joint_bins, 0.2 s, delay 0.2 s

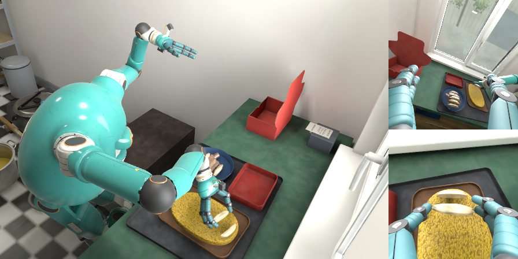R joints 116 63 -97 117 -119 93 31, 545 -239 82, 46 -45 -77, -63 -77 7, 78, tips 0 -50 146, 12 43 147, -12 49 147. L joints 15 69 76 138 -76 72 -53, 363 322 411, 85 -49 -18, -42 -84 34, 126, tips 0 75 145, 12 -74 147, -12 -74 147. Torso joints 401. Base. Camera 439 -921 986, -1 79 -62, 100 6 6

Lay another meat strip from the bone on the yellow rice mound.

124 125 126 127 123 126 131 129 128 127 128 128 128 128 128 130 128 128 128 128 128 128 128 128 255 128 128 128 128 128 128 128 128 128 128 128 128 128
